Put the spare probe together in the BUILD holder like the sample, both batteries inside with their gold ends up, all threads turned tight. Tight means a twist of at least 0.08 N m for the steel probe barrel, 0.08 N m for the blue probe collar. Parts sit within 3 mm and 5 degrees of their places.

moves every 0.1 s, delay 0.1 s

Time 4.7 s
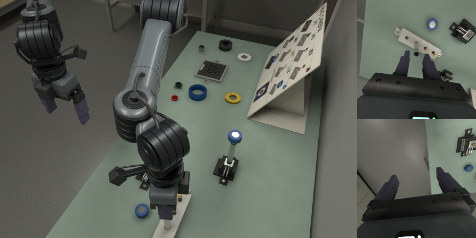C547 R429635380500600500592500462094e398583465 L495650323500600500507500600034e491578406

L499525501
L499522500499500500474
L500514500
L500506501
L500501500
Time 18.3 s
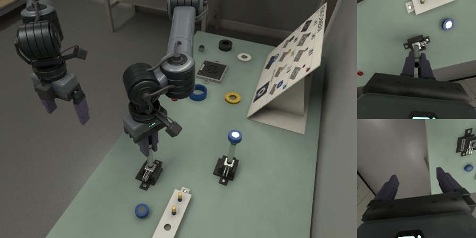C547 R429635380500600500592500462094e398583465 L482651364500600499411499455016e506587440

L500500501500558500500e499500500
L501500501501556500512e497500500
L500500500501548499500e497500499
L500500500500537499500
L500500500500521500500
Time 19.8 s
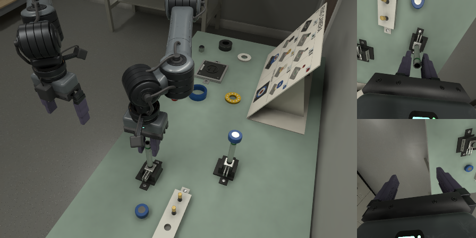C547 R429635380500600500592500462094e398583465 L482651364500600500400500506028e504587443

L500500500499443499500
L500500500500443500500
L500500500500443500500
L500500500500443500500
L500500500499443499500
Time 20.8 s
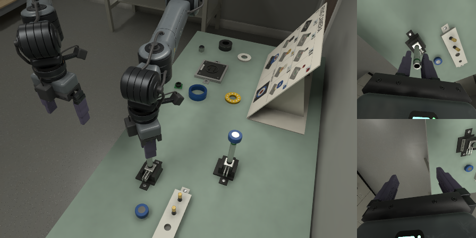C547 R429635380500600500592500462094e398583465 L482651364500600500556501417028e505587451

L500500500500442499500
L499500500500443499500
L500499500500443500500
L501500500500443500500
L500500500500443500500e496501489
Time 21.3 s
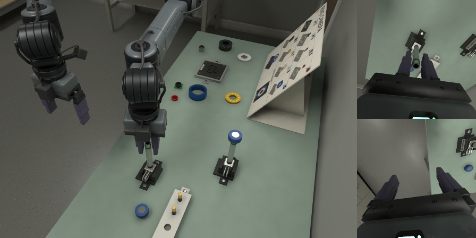C547 R429635381500600500592500462094e398583465 L482651364500600500599500514028e504587449

L500500499500443500500
L500500499500442500500
L500500500501442499500
L500500500501442499500
L500500499500443500500e493499491
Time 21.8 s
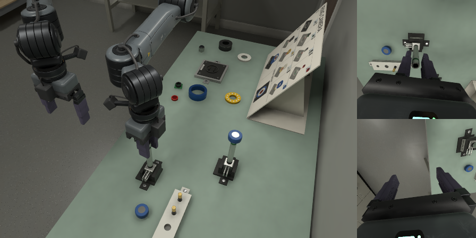C547 R429635380500600500592500462094e398583465 L482651364500600500531500595028e500587442

L500500500500443500500e496500498
L500500501500443500500e500500500
L501500500500442499500e501500500
L500500500500444500480e501500500
L500500500500452500500e500500500
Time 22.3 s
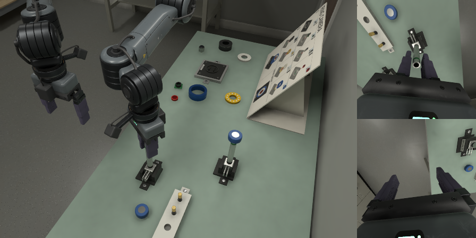C547 R429635380500600500592500462094e398583465 L482651364500600500429500571028e499587442

L500500500500462500500e500500500
L500500500500479500500
L500500500500493500500
hold
hold
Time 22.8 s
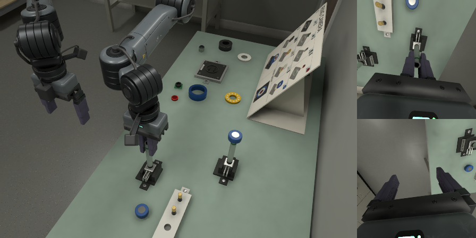C547 R429635380500600500592500462094e398583465 L482651364500600500409500541016e499587442

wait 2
L500500500500525500500
L500500500500550500500
L500500500500557500500
L500500500500558500500
L500500500500558500500
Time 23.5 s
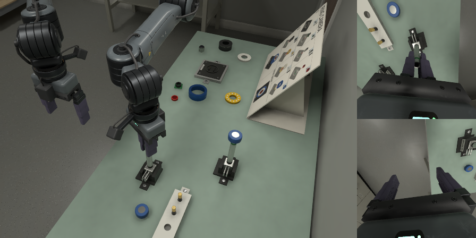C547 R429635380500600500592500462094e398583465 L482651364500600500447500585016e502587445

L500500501500557500500
L500500501500558500500
L500500501501557500500
L500501501501557500500
L500501501501558500500
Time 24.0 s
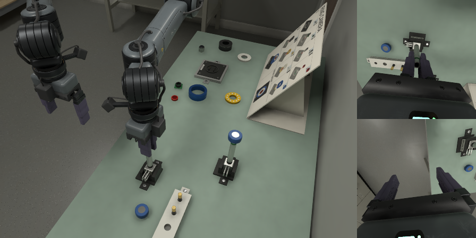C547 R429635380500600500592500462094e398583465 L482651364500600499554501584016e505587450

L500500501501558500500
L501500501501557500500
L501501501501557500500
L500501501500557500500
L500501501500557500500
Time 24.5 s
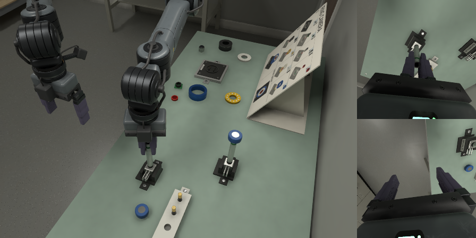C547 R429635380500600500592500462094e398583465 L482651364500600500599500489016e505587451

L500501501500558500500
L500501500501558500500
L500501500501557499500
L500501501500557500500
L501500501500558500500
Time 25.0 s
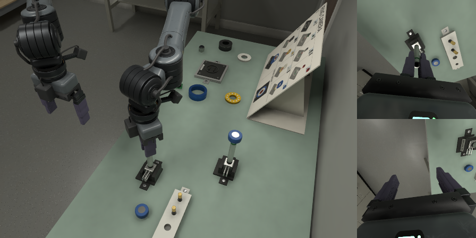C547 R429635380500600500592500462094e398583465 L482651364500600500523500403015e505587447

L500501501500557500500
L500501500501557500500
L500500500501558499500
L500500501500557500500
L501500501500557500500e502500495
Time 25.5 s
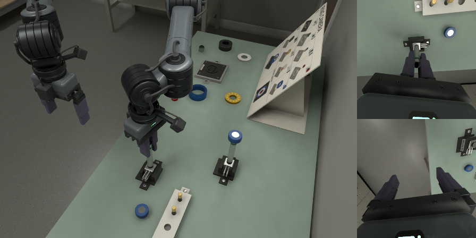C547 R429635380500600500592500462094e398583465 L481651364500600499423500437016e506587440

L501500500501558500500e497500501
L500500500501557499500e498500501
L500500500500556499512e498501500
L500500501500548500500e498501499
L500500501500537500500
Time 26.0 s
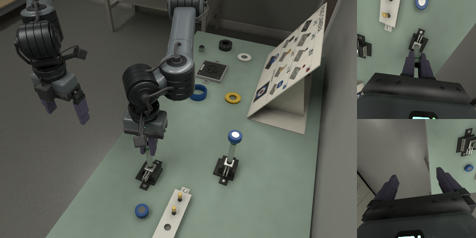C547 R429635380500600500592500462094e398583465 L482651364500600499408500539015e506587440

L500500500501521500500e499500496
L500500500501507500500
hold
hold
L501500499
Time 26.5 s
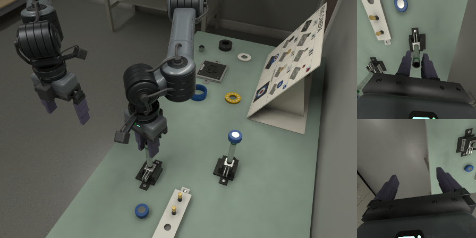C547 R429635381500600500592500462094e398583465 L481651364500600500422500562028e506587439

hold
hold
hold
L500500500500475500500
L500500500500450500500
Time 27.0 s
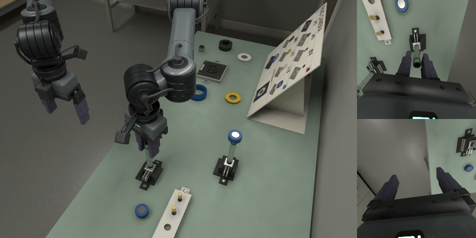C547 R429635380500600500592500462094e398583465 L482651364500600500418500557028e506587439

L499500501500443500500
L499500500500443499500
L500500500500443499500
L500500500499443500500
L500500501499443500500
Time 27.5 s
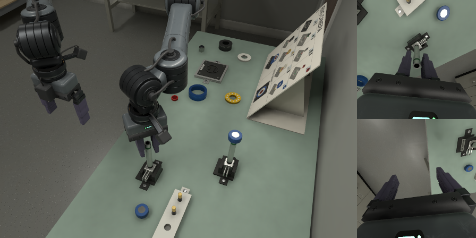C547 R429635380500600500592500462094e398583465 L482651364500600500418500443028e505587447

L500500500500443500500
L500500500500442500500
L500500500500442499500
L500500500500443499500
L500500500500443500500
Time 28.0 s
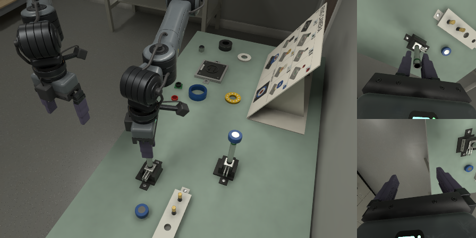C547 R429635381500600500592500462094e398583465 L482651364500600500504500400028e505587450

L500500500500443500500
L500500500500443500500
L501500500500443499500
L500500500500442499500
L500500500500442500500
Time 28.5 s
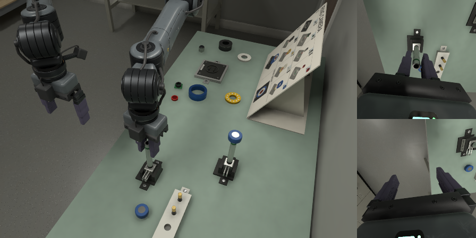C547 R429635380500600500592500462094e398583465 L482651364500600500595500470028e505587450

L500500500500443500500
L500500500500443500500
L500500499500443500500e494501487
L500500499500443500500
L499499499500442500500
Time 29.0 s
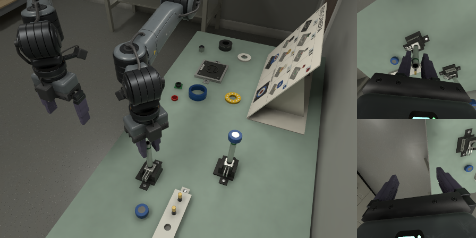C547 R429635381500600500592500462094e398583465 L482652364499600500577501564028e502587447

L500500500501442499500
L500500500501443499500e494500489
L500500500500443500500e497499498
L500501501500442500500e499500501
L501500501500443500500e501500500
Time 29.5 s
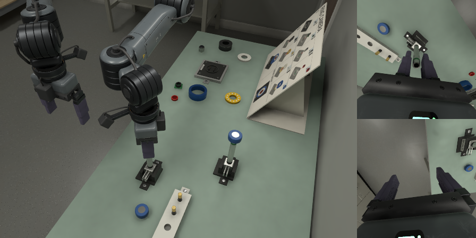C547 R429635381500600500592500462094e398583465 L481652364499600500465500594028e498587442

L501499499500444500480e501500499
L500500500500452500500e500500499
L500501500500462500500e500500500
L499500500500479500500
L500500500500493500500
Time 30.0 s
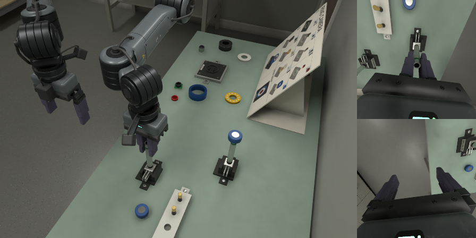C547 R429635381500600500592500462094e398583465 L481651364500600500410500543016e498587442

hold
hold
hold
hold
L500500500500525500500
L500500500500550500500
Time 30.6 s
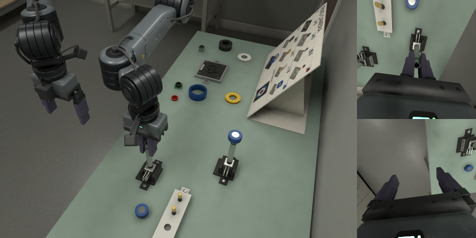C547 R429635380500600500592500462094e398583465 L481651364500600500411500545016e498587442

L500500501500558500500
L500500500500558500500
L500500500500558500500
L500500501500558500500
L500500501500558500500
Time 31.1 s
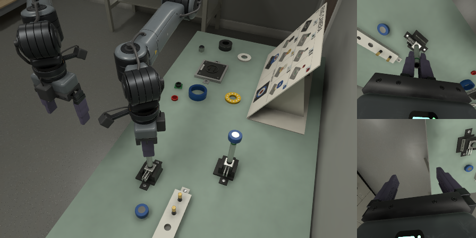C547 R429635380500600500592500462094e398583465 L482652364500600500501500600016e503587447

L500500501501557500500
L500500501501557500500
L500500501501558500500
L500500501501558500500
L501500501501558500500
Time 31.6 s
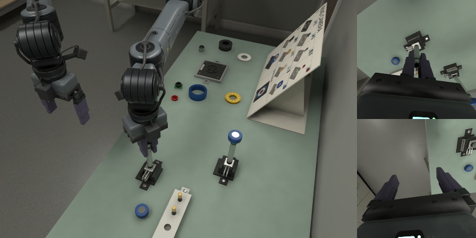C547 R429635380500600500592500462094e398583465 L481652364500600500595500533016e505587451

L501500501500557500500
L500500500500557500500
L500500500501557500500
L500500500501557500500
L500500500500558500500
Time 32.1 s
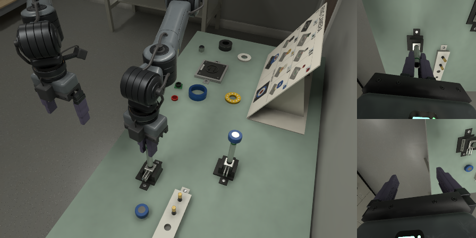C547 R429635380500600500592500462094e398583465 L482652364500600500579500438015e505587450

L500500500500558500500
L500500500500557500500
L500500500500557500500
L500500501500558500500e502499484
L500500501501557500500
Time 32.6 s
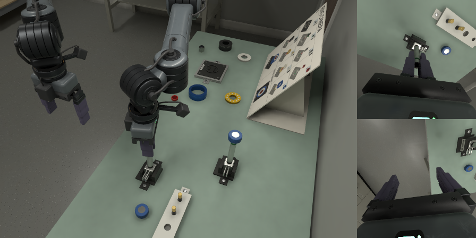C547 R429635380500600500592500462094e398583465 L482652364500600499479499402015e505587446

L500500500501557500500
L500500501500558500500e501500491
L500500501500558500500e500500500
L500500501500557499500e498500501
L500500501501557499500e497500500
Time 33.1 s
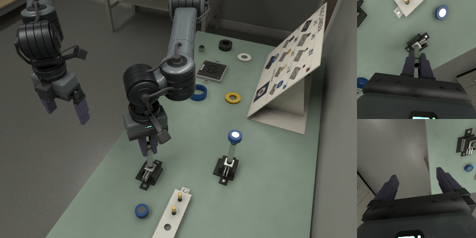C547 R429635380500600500592500462094e398583465 L481652364500600499401500487016e507587440

L500500501501556500512e496500500
L500500500500549500500e498500499
L500500500500538500500
L500500500500521500500
L500500499500507500500
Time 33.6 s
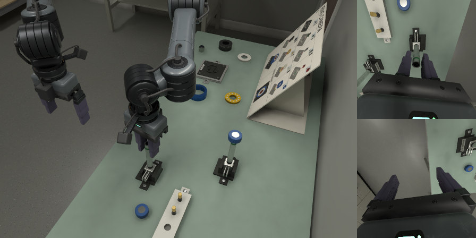C547 R429635380500600500592500462094e398583465 L482651364500600499421500561028e507587438

hold
hold
hold
hold
L500486500500495500500e472500512
L500472498500491500500e450499516
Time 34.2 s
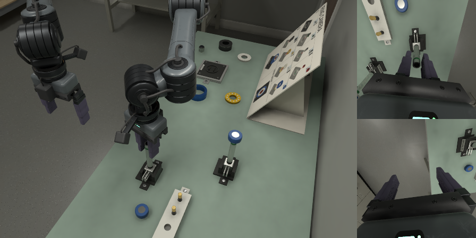C547 R429635380500600500592500462094e398583465 L482651364500600499421500561028e507587438

L497472491501487500500
L499477477500485499500
L506485459500484499500
L514495448500483499500
L525514453500484500500
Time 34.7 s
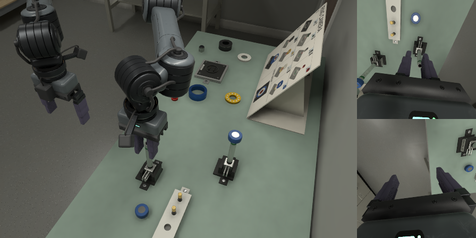C547 R429635380500600500592500462094e398583466 L484639347500600500406500535028e492585429

L534534467500484500500
L538546488499483500500
L536549503499484500500
L524541510499487500500
L512527508499490500500
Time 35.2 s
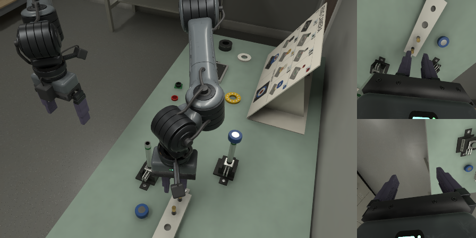C547 R429635381500600500592500462094e398583466 L501661340500600500400500506028e516583421

L504514504499494500500
hold
hold
hold
L500505500
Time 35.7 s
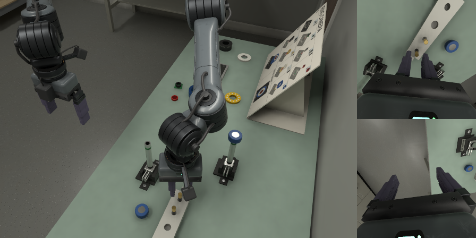C547 R429635380500600500592500462094e398583465 L502665341500600499400500501028e518583422

L500511500
L500512500
L499511500500500501473
L500507500
L500503500
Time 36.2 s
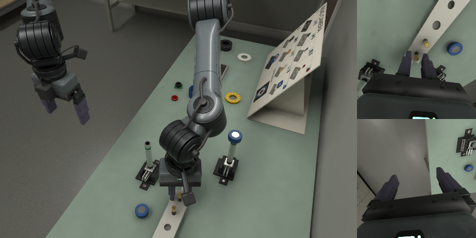C547 R429635380500600500592500462094e398583465 L502670341500600500400500501028e519582420

L500501500
hold
hold
hold
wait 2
L500494500500486500500
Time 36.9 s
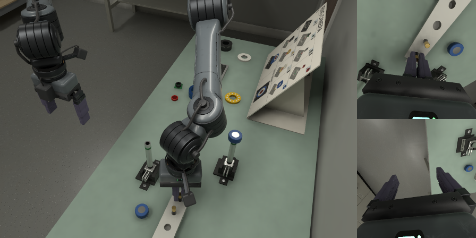C547 R429635380500600500592500462094e398583465 L502670341500600500400500501009e519582420

L500486500500470500500e483507514
L498478502501458500500e475509519
L497472504501450499500e473508521
L494468508502446500500
L489466513502445502500
